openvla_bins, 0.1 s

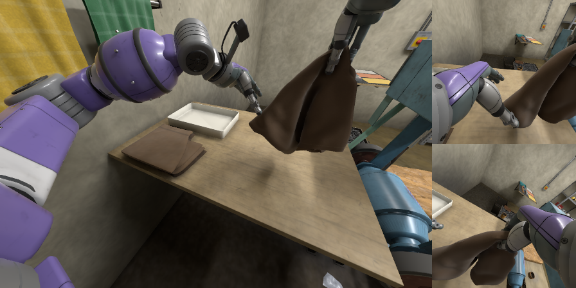R 267 -182 335, 4 73 68, 51 -60 61, 3, tips 15 33 125, 22 52 126, 4 51 126, -13 49 123. L 119 -122 411, 65 65 38, -20 63 -75, 96, tips 15 10 124, 21 -102 125, 4 -104 125, -12 -104 122. Base. Head 31 37. Camera 420, 0 -80 -60

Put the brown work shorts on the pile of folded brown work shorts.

128 128 128 128 128 128 0 128 128 128 128 128 128 128 128 128 128 128 128 131 134 132 128 128 127 255 128 128 128 128 128 128 128 128 128 128 128 128 128 128 128 128 128
